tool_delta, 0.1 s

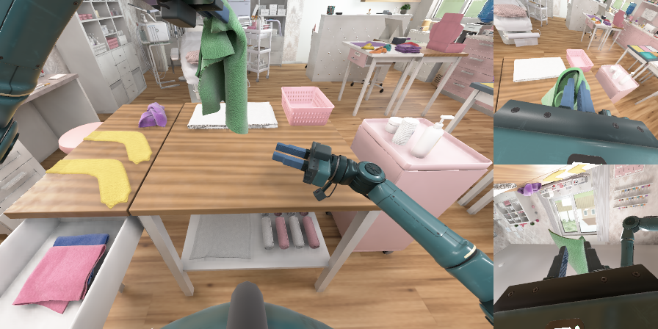R 82 294 398, -94 -12 32, -32 1 -95, 31. L -48 20 426, 41 38 83, 90 -2 -43, 8. Base. Head 0 40. Camera 1280, 0 64 77, 100 0 0

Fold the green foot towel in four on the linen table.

R500500500 L500500500500500500497 B500500500
